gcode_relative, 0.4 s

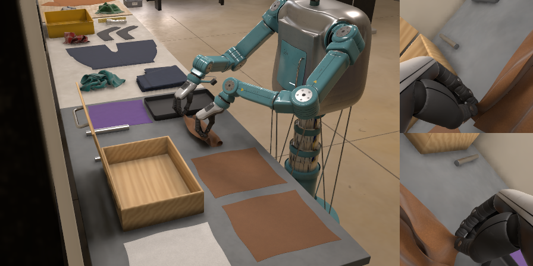R 576 -99 915, 2 0 -100, 98 21 2, 0, tips 16 44 122, 22 57 125, 5 56 124. L 552 103 912, 0 0 -100, -99 13 0, 0, tips 15 -46 122, 21 -54 125, 4 -50 123. Base. Camera 1080 1492 1736, -30 -82 -48, -94 34 0

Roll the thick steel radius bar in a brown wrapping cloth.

T1 G91 G1 X-19.8 Y-1.0 Z9.4 A0.0 B0.0 C0.0 S0.1
T2 G91 G1 X-14.9 Y0.4 Z5.7
